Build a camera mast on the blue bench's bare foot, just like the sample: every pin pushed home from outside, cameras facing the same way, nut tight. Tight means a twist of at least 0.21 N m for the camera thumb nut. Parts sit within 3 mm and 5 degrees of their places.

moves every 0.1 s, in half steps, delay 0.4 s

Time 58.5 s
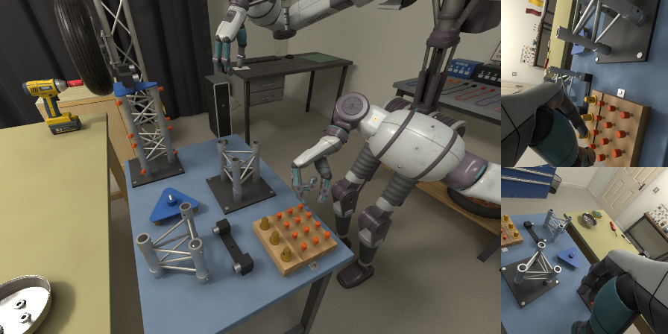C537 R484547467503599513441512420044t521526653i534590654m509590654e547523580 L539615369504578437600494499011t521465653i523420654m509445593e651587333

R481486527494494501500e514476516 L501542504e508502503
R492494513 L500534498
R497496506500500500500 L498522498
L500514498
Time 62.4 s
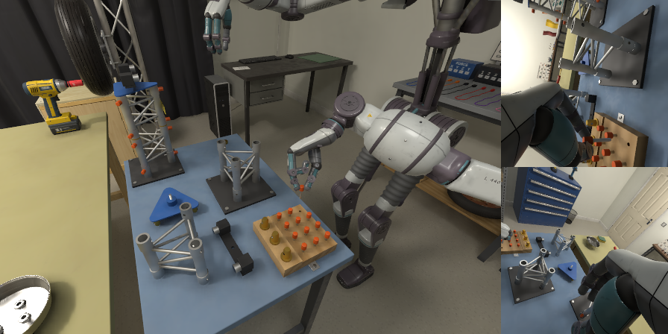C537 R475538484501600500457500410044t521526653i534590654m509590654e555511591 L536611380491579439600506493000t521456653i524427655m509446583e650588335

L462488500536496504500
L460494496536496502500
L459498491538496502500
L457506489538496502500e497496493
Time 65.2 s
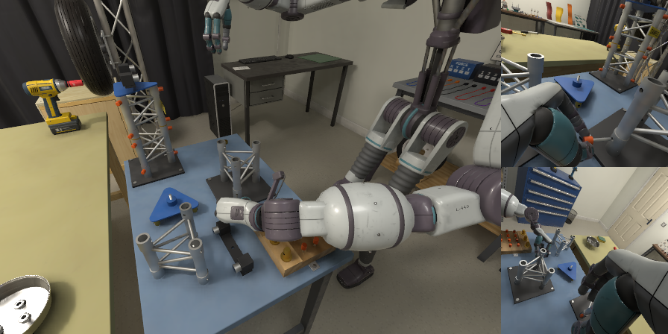C537 R474537484501600500457500410044t521526653i534590654m509590654e555511590 L486633377500570571600500499000t522456653i524427655m509444579e624586338

L499502504
L499504506
L499504506
L499502506
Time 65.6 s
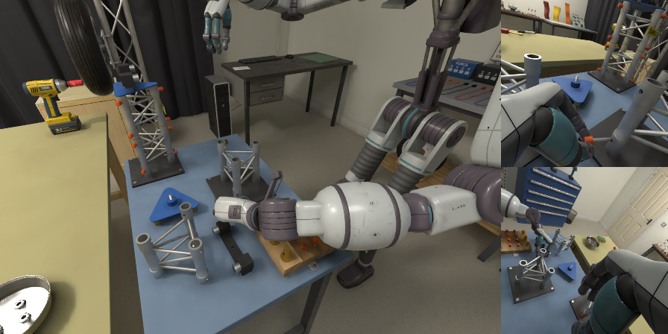C537 R474537484501600500457500410044t521526653i534590654m509590654e555511590 L485632378501570571600500498000t522456653i524427655m509444579e623586338

L501500504
L502498502
hold
hold
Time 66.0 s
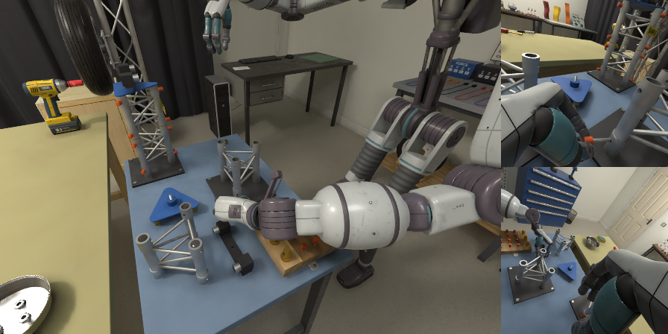C537 R475537484501600500457500410044t521526653i534590654m509590654e555511590 L485633379501570571600500498000t522456653i524427655m509444579e623586339

hold
L500500514
L502500527
L502500537
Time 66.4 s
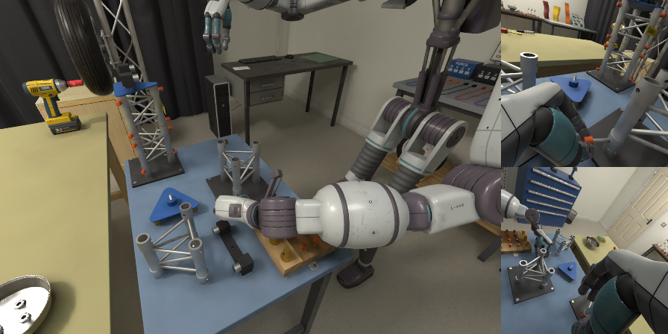C537 R475537484501600500457500410044t521526653i534590654m509590654e555511590 L485633379501570571600500498000t522456653i524427655m509444579e623587339

L502498537500498500500
L501498531
L501498520
L500500510
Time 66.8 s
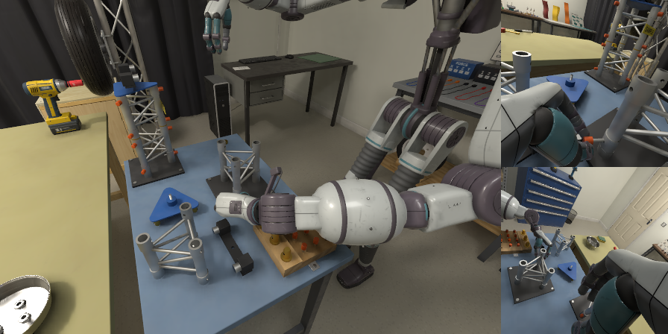C537 R475537484501600500457500410044t521526653i534590654m509590654e555511590 L485633383502570571600500498000t522456653i524427655m509444579e623587340

L499500506
hold
hold
L499500506
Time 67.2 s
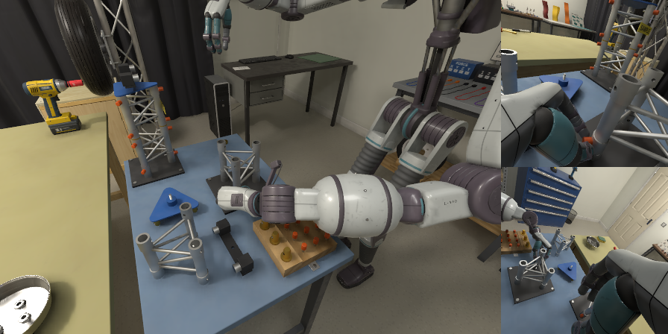C537 R475537484501600500457500410044t521526653i534590654m509590654e555511590 L486633389501570571600500498000t521457653i524428655m509444579e624589342

L501500508
L501500508
hold
L499500506500500500500
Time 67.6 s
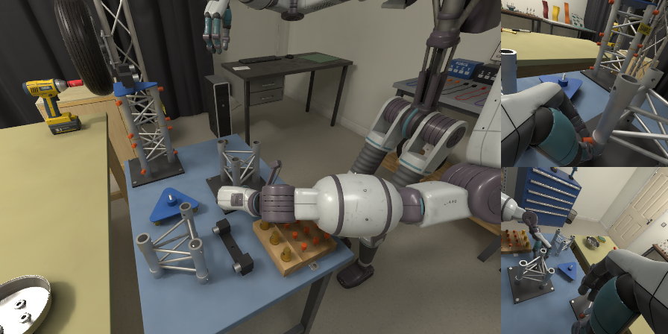C537 R475537484501600500457500410044t521526653i534590654m509590654e555511590 L486633389501570571600500498000t521457653i524428655m509444579e624589342

hold
Lt503493498i501506498
Lt501497499i500502499
Lt500501500i500499500
hold
L499502504i500499500
L500502502t501500500i500499500
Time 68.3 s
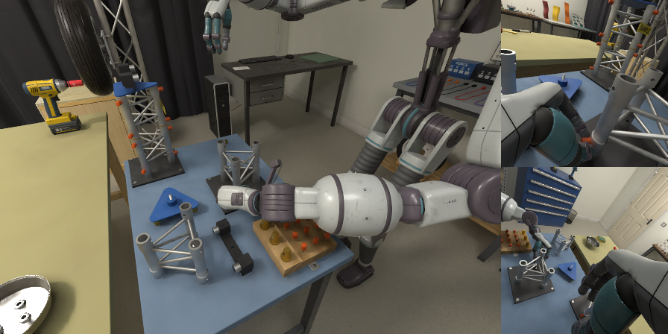C537 R475537484501600500457500410044t521526653i534590654m509590654e555511590 L486633389501570571600500499001t521457653i524428655m509444579e624589342

Lt501502500i500497500
Lt501507500i499493500m500502503
Lt501507499m500501504
Lt500504499m500501509
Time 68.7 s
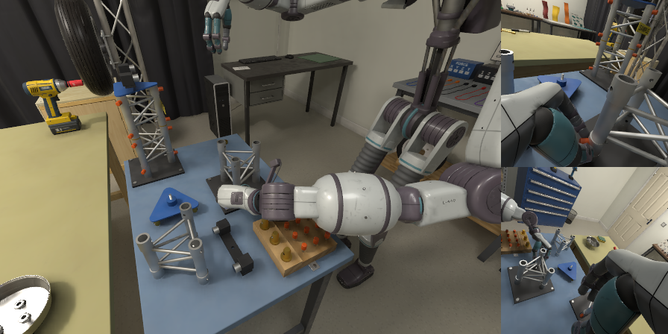C537 R475537484501600500457500410044t521526653i534590654m509590654e555511590 L485633390501570571600500498003t520459654i524427655m509444579e624589343

Lm500499506
Lt500499500m500500503
L501500496m500500503
L498500473m500500503
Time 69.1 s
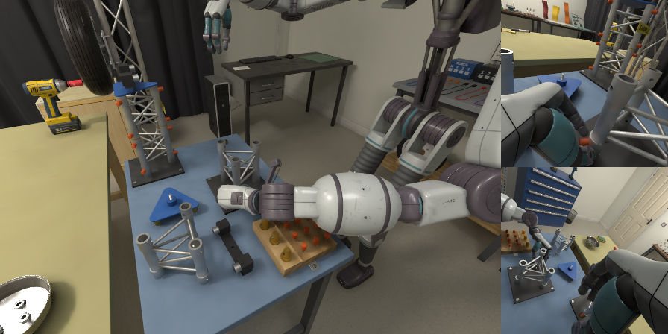C537 R475537484501600500457500410044t521526653i534590654m509590654e555511590 L485633390501570571600500498011t521464653i523421655m509445581e624589343

L498498451498502502500
L505488442492510511500m500500503
L516474448487518518500
L531458458484522524500
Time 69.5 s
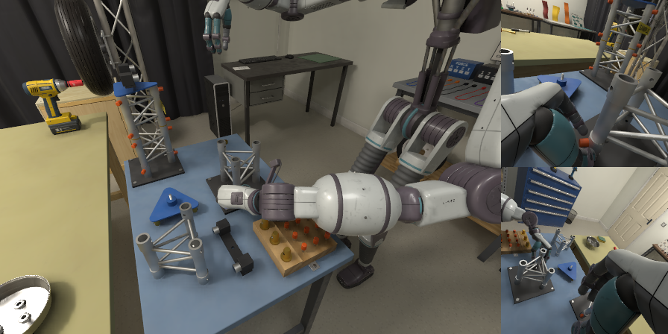C537 R475537484501600500457500410044t521526653i534590654m509590654e555511590 L486633389501570571600500498012t521465653i523419655m509445588e624588342

L543448472482522525500m500500502
L551446484484522524500
L552446490484524524500
L550450494484524524500
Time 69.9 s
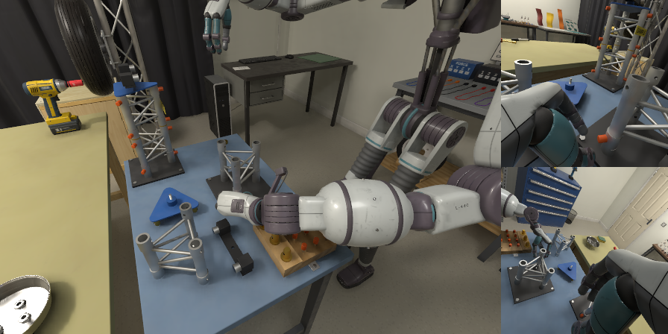C537 R474537484501600500457500410044t521526653i534590654m509590654e555511590 L487630378500574567599508491012t521465653i523419655m509445591e626586337

L547456495486524524500
L545462499488524524500
L540466500488524526500
L538470500486526526500
